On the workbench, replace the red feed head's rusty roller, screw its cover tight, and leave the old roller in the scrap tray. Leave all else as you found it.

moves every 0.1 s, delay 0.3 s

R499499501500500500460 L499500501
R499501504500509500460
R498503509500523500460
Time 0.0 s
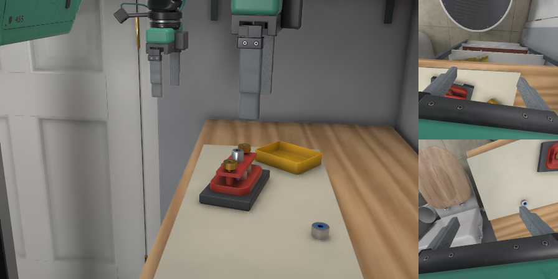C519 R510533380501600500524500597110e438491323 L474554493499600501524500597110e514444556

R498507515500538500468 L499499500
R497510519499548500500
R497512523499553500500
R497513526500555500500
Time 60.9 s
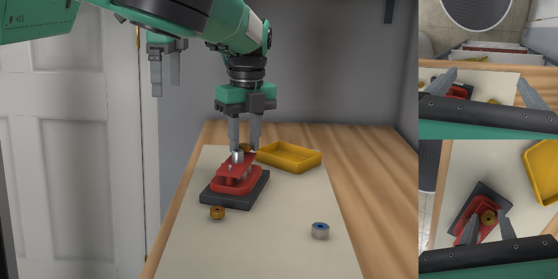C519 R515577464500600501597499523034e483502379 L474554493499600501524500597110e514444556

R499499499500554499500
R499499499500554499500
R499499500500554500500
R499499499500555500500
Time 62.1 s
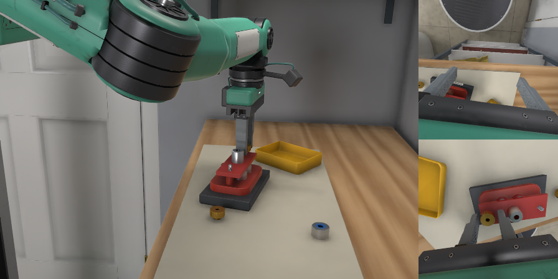C519 R515578464500600500448501414034e476520380 L474554493499600501524500597110e514444556

R498499500500551500500
R498500499500545500500
R499499499500528500500
R499499499500511500500
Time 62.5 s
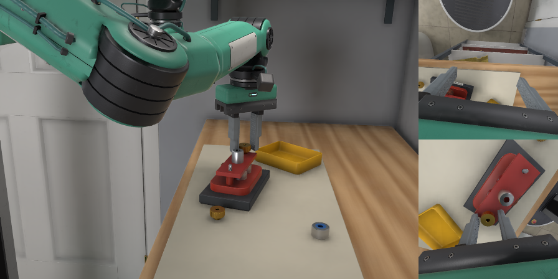C519 R515578464501600500403501475034e472527382 L474554493499600501524500597110e514444556

R499499500
R499499500500500500466
R499499500
hold
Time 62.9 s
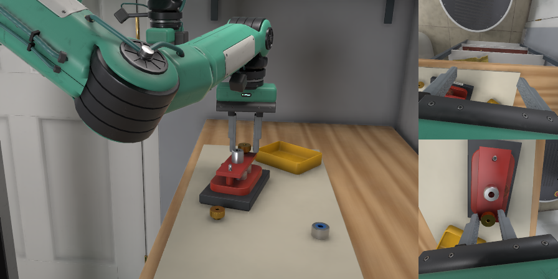C519 R515578464500600500400500509034e471529382 L474554493499600501524500597110e514444556

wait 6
R498499501
hold
hold
R499499500500483499500
R499499500500466500500
R499499500500454500500
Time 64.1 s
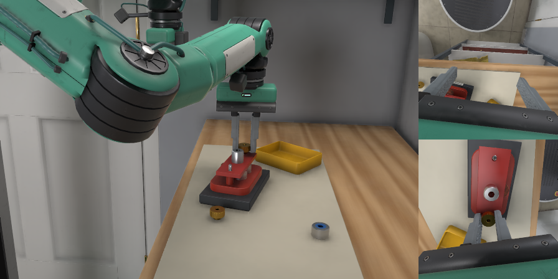C519 R515578464500600500400500509023e471529383 L474554493499600501524500597110e514444556

R499499500500448500500
R499499500500446500500
R499499500500446500500
R498499500500446500500
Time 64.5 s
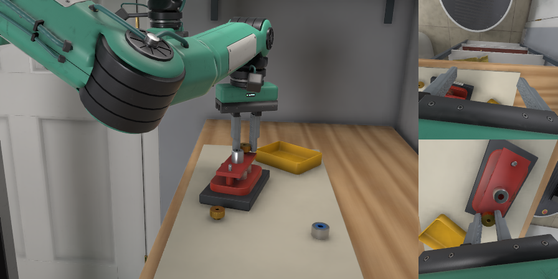C519 R515578464500600500408500460023e474523381 L474554493499600501524500597110e514444556

R498499500500446500500
R498499500500445500500
R498499500500445500500
R498499500500445500500
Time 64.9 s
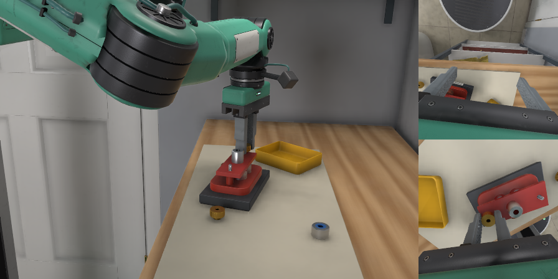C519 R516578464501600500463501407023e478516380 L474554493499600501524500597110e514444556

R498499500500446500500
R498499499500446500500
R497499499500445500500
R497499499500445500500
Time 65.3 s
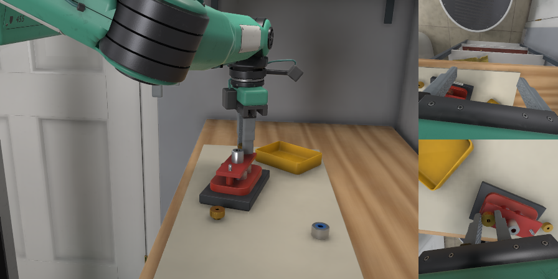C519 R516577465501600501539500408023e480510380 L474554493499600501524500597110e514444556

R497499499500445500500
R497499499500446500500
R498499499500446500500
R498499498500445500500
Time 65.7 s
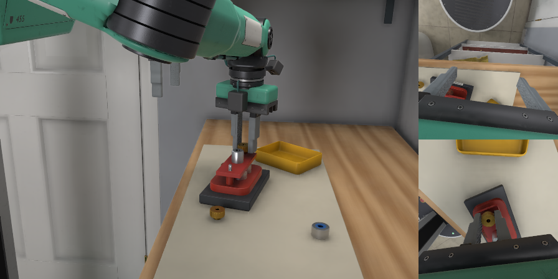C519 R515577465501600501593500462023e482504380 L474554494499600501524500597110e514444556

R498499498500445500500
R498499498500446500500
R498499498500446500500
R498499498500445499500
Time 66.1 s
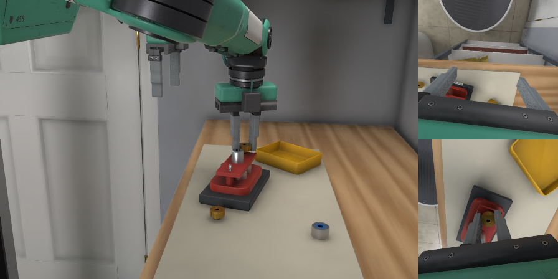C519 R515577465500600501592499539023e484500380 L474554493499600501524500597110e514444556

R498498498500445499500
R498498498500446499500
R499497498500446499500
R499497498500445499500
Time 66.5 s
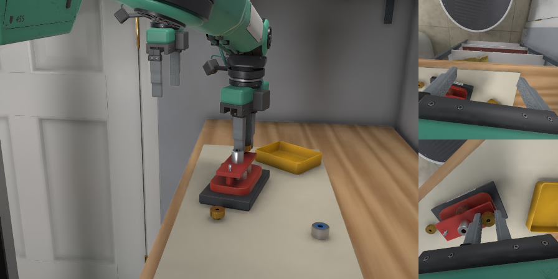C519 R515577465500600501538499593023e485495381 L474554493499600501524500597110e514444556

R499497498500446499500
R499496499500449499500
R499496499500455499500
R499496499500472500500
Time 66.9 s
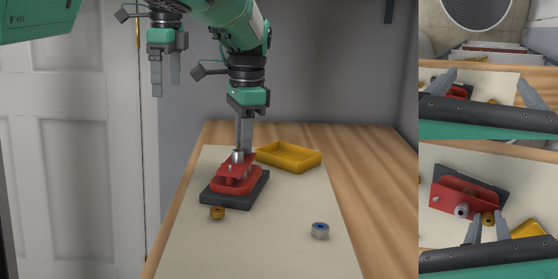C519 R515577464500600501462499592023e486492381 L474554493499600501524500597110e514444556

R499496499500489500500
hold
hold
R499496499500500499511
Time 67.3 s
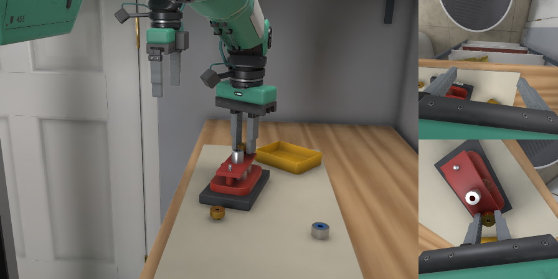C519 R515577464500600501421500561023e487490382 L475554493499600501524500597110e514444556

hold
hold
hold
R499500500500503500500
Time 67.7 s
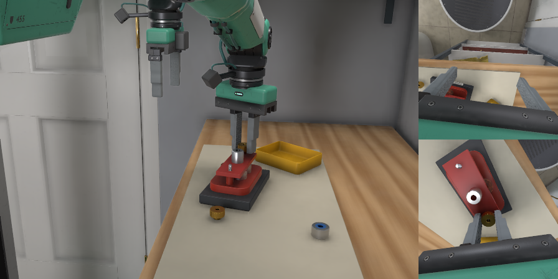C519 R515577464501600501420500561034e487489381 L474554493499600501524500597110e514444556

R499500500500517500500
R499499500500532500500
R499499500500545500500
R499500499501551500500
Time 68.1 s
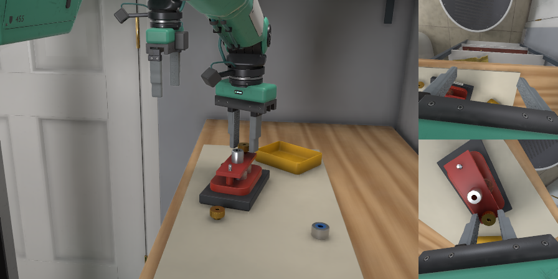C519 R515577464501600501423500564034e487490381 L474554493499600501524500597110e514444556

R498501499501554500500
R498500499500554500500
R499499500500554500500
R499500500500555500500
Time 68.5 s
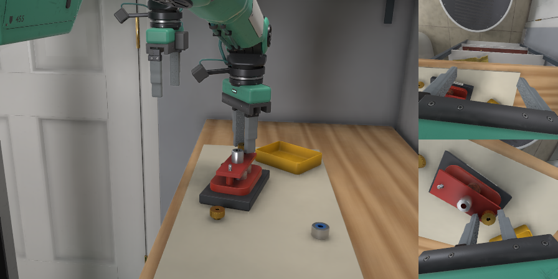C519 R515577464501600501477499597034e486493381 L474554493499600501524500597110e514444556

R499500500500555500500
R499500500500554500500
R499500499501554500500
R499500499501555499500
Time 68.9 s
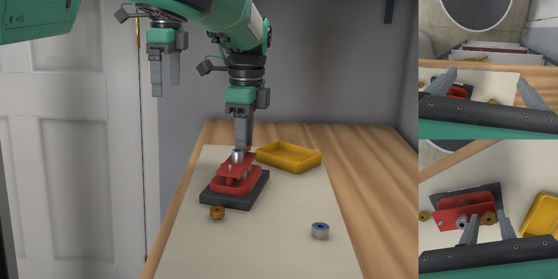C519 R515577464500600500553499585034e485497380 L474554493499600501524500597110e514444556

R499499500500555499500e498508500
R499499500500554500500
R499499500500554500500
R499500500500555500500
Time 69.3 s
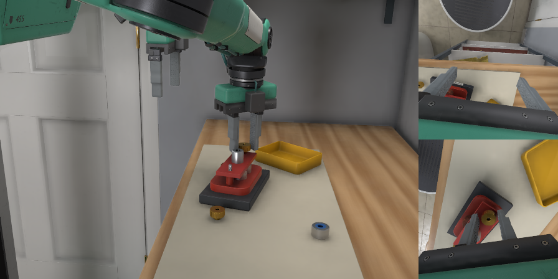C519 R515577464501600501597499523034e483501379 L474554493499600501524500597110e514444556

R499500500500555500500
R499499499500554500500
R499499499500554500500
R499499500500555499500
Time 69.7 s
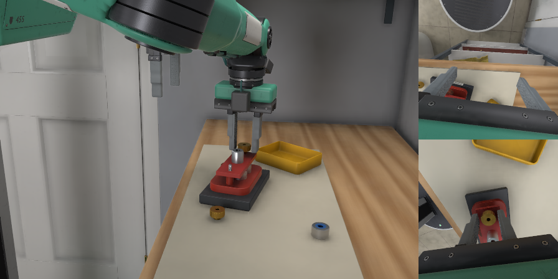C519 R515577465500600500585500448034e482506379 L474554493499600501524500597110e514444556

R498500499500555499500
R499499499500555500500
R499499499500554500500
R499499500500554500500
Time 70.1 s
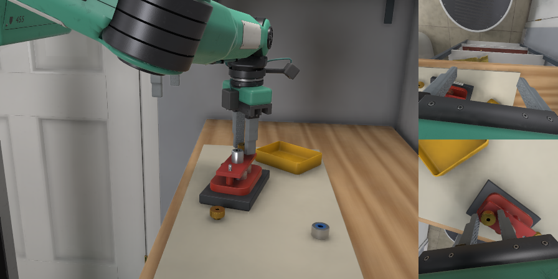C519 R515577465501600500524500403034e480512379 L474554493499600501524500597110e514444556

R499499500500554500500
R499499500500554500500
R499499499500555499500
R498500499500554499500
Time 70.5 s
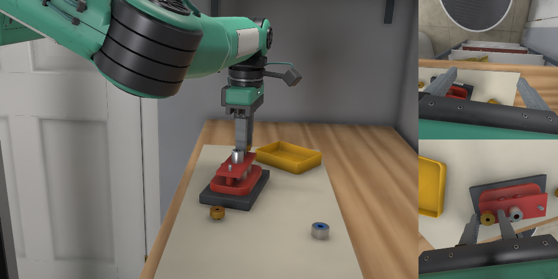C519 R515577464500600500449501414034e477518380 L474554493499600501524500597110e514444556

R499499499500551500500
R499499500500545500500
R499499500500528500500
hold
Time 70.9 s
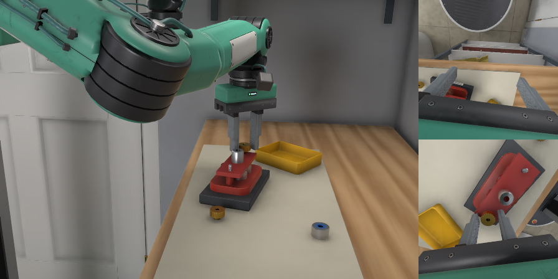C519 R515577464501600500403501475034e473526381 L474554493499600501524500597110e514444556

hold
R499499499500500500466
hold
hold
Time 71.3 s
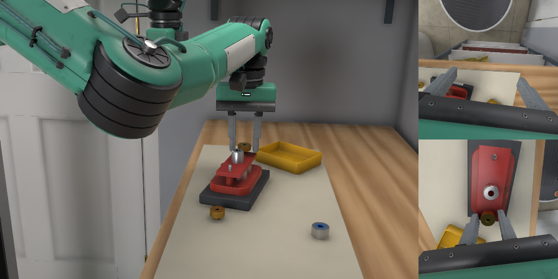C519 R515577464501600500400501508034e472528382 L474554493499600501524500597110e514444556

hold
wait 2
R498499500500483500500
R499499500500466500500
R499499500500454500500
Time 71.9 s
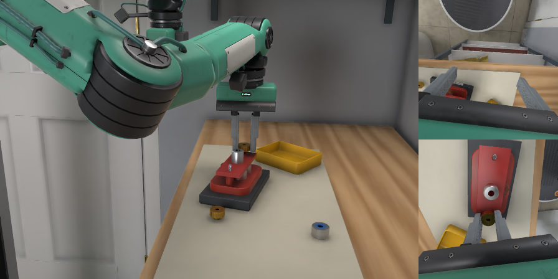C519 R515577464501600500400500508023e472528382 L474554493499600501524500597110e514444556

R499499500500449500500
R498499500500446500500
R498499500500446500500
R498499500500445500500
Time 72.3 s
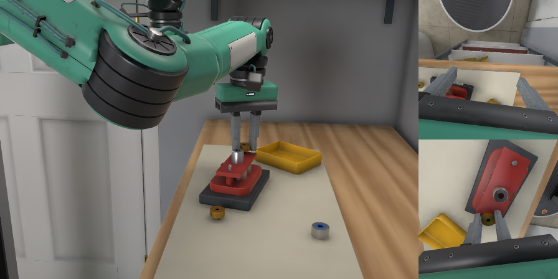C519 R515577464500600500409501460023e475522381 L474554493499600501524500597110e514444556

R498499500500445500500
R498499500500445500500
R498499500500446500500
R498499499500446500500
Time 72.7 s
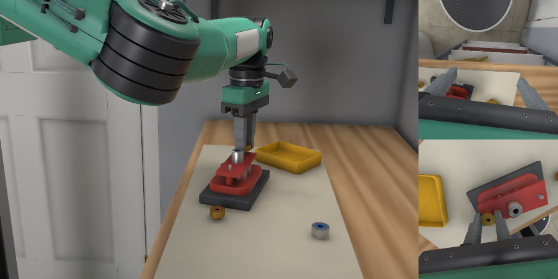C519 R515577464501600500464501407023e478515380 L474554493499600501524500597110e514444556

R498499499500446500500
R498499499500445500500
R498499499500445500500
R498499499500445500500
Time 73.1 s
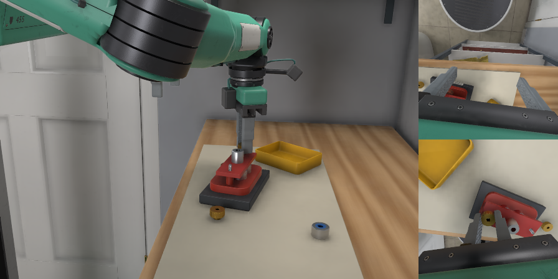C519 R515577465501600501539500408023e481509379 L474554493499600501524500597110e514444556

R498499499500445500500
R498499499500446500500
R498499499500446500500
R498499499500445500500
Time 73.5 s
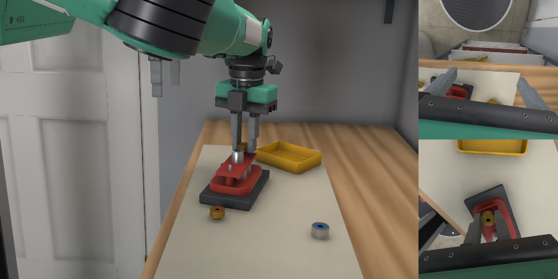C519 R515577465500600501593500463023e483504379 L474554493499600501524500597110e514444556

R498499499500445500500
R498499499500445500500
R498499499500445500500
R498498499500446499500
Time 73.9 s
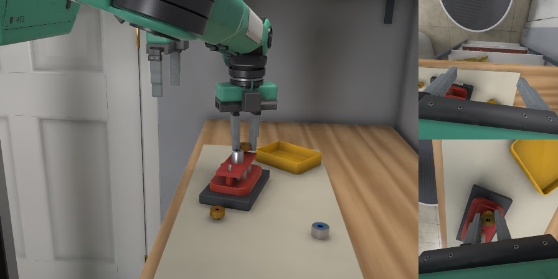C519 R515577465500600501592499539023e484499380 L474554493499600501524500597110e514444556

R498498499500446499500
R498498499500445500500
R499497499500445500500
R499497499500445500500
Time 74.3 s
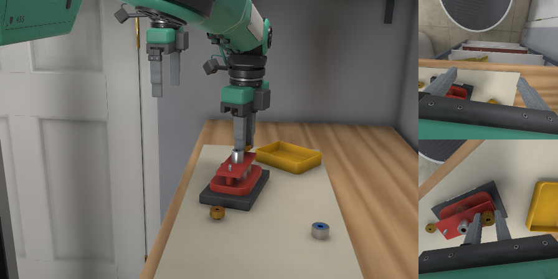C519 R515577465500600501538499593023e485495381 L474554493499600501524500597110e514444556

R499496499500446500500
R499496499500449499500
R499496499500455499500
R499496499500472500500
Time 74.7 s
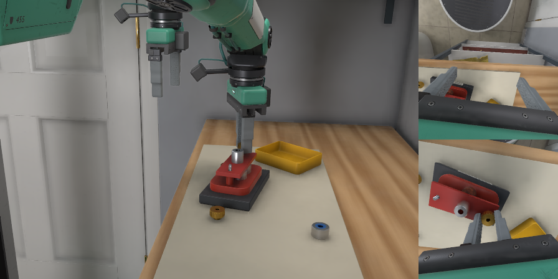C519 R515577465500600501461499592023e486492381 L474554493499600501524500597110e514444556

hold
hold
hold
R498496499500500500511
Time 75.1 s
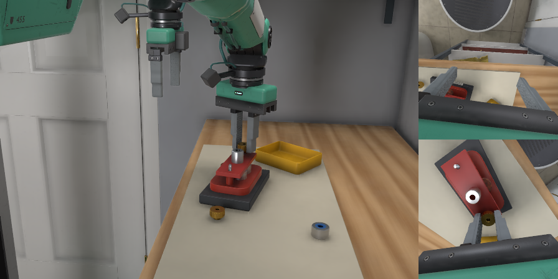C519 R515577465500600501420500561023e487490382 L474554493499600501524500597110e514444556

hold
hold
R499499500
R499500500500509500500
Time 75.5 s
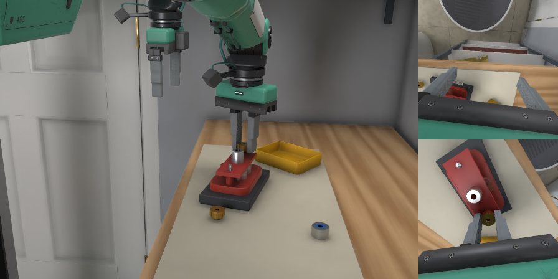C519 R515576465500600501420500560034e487489382 L474554493499600501524500597110e514444556

R499500500500524500500
R499500499500539500500
R499500499500549499500
R499500499500553499500
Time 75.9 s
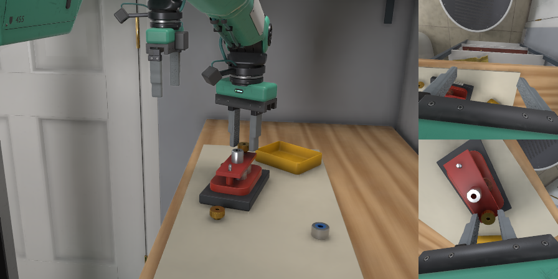C519 R515576465500600501426500567034e487490382 L474554493499600501524500597110e514444556

R498500500500554500500
R499500500501555500500
R499500499501555500500
R499500499500554500500e498507499
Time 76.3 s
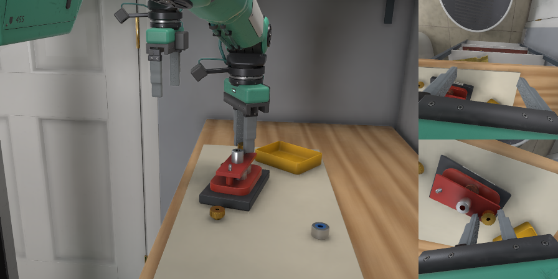C519 R515576465501600500486500599034e486493381 L474554493499600501524500597110e514444556

R498500499500554500500
R499500500500554500500
R499500499500555500500
R499499499500555500500
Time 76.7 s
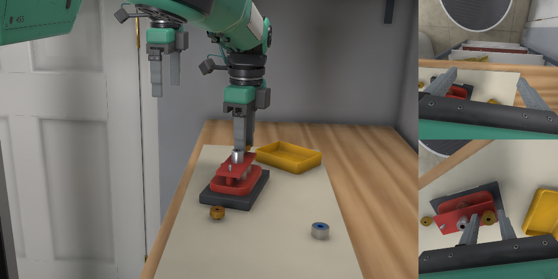C519 R515577465500600500560499580034e485496380 L474554493499600501524500597110e514444556

R499500499500554499500
R499500500500554499500
R498500500500555500500
R499499500501555500500
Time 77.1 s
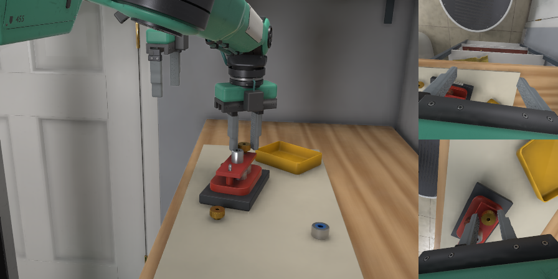C519 R515577464500600500599500515034e483501380 L474554493499600501524500597110e514444556

R499499499500554500500
R499499499500554500500
R499500500500554500500
R499499500500554499500
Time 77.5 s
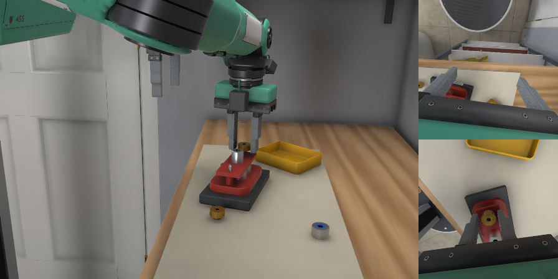C519 R515577464500600501580500440034e482506379 L474554493499600501524500597110e514444556

R498499499500554499500
R499499499500555500500
R499499499500555500500
R499499500500554500500
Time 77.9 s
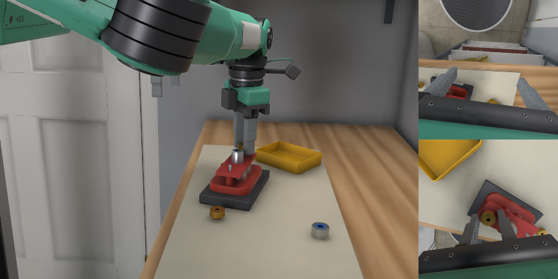C519 R515577464501600501516501401034e479512379 L474554493499600501524500597110e514444556

R499499500500554500500
R499499500500554500500
R499499500500554500500
R498500500500553500500
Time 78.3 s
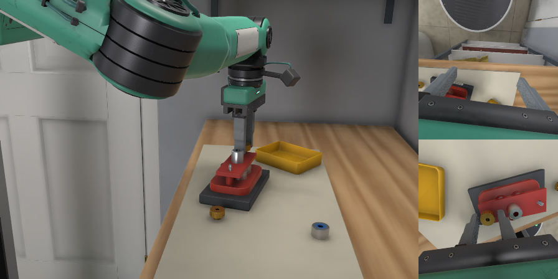C519 R515577464501600501441501419034e476519380 L474554493499600501524500597110e514444556

R499500499500550500500
R499499499500537499500
R499499499500518500500
R499499500500505500500
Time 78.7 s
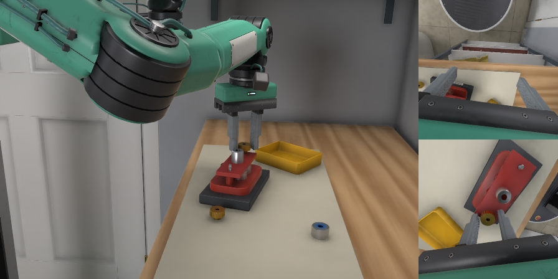C519 R515577464500600501402501482034e473526381 L474554493499600501524500597110e514444556

hold
R499499500500500500466
hold
hold
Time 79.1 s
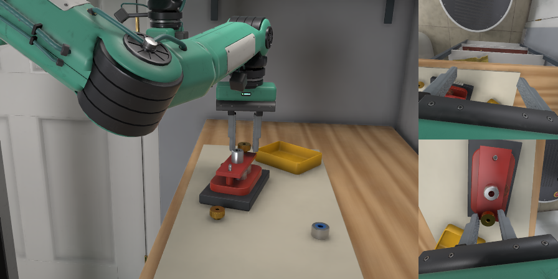C519 R515577464501600500400501507034e472527382 L474554493499600501524500597110e514444556

hold
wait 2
R498499499500483500500
R498499499500465500500
R498499499500453500500
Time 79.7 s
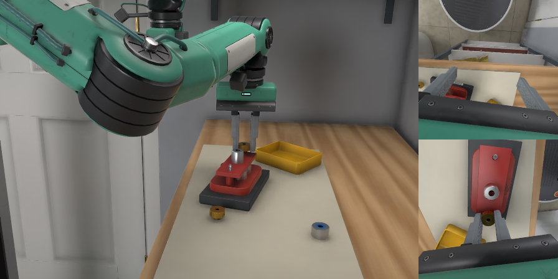C519 R515577464500600500400500507022e472527382 L474554493499600501524500597110e514444556

R498499499500447500500
R498499499500445500500
R498499499500444500500
R498499499500444500500
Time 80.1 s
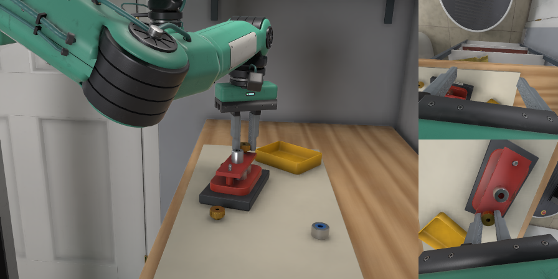C519 R515577464500600501409501458022e475522380 L474554493499600501524500597110e514444556

R498499499500444500500
R498499499500444500500
R498499499500444500500
R498499499500444500500
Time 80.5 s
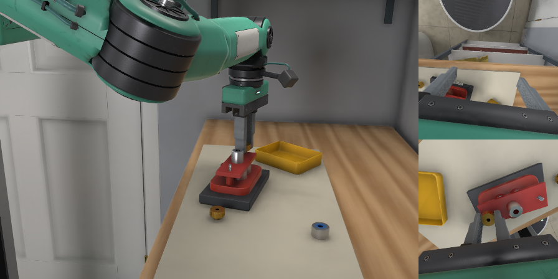C519 R515577464500600501467501406022e478515379 L474554493499600501524500597110e514444556

R498499499500444500500
R498499499500444500500
R498499499500444500500
R498499499500444500500
